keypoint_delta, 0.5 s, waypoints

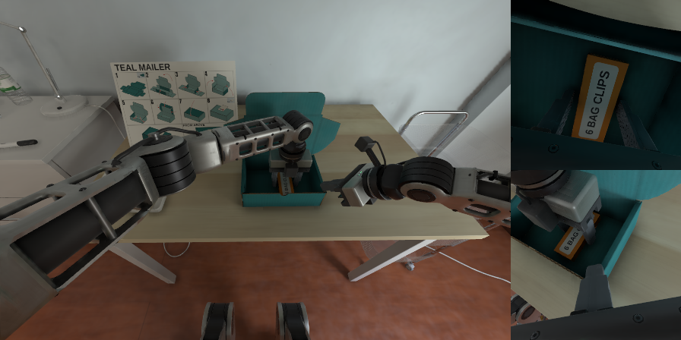R 191 390 294, -43 75 50, 76 0 65, 0. L 95 455 358, 0 100 0, 100 0 1, 58. Base. Head 0 48. Camera 1216, 0 74 67, 100 0 0

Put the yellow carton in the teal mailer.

R500507502499503493506503499 L467415498499500492499500507 B500500500
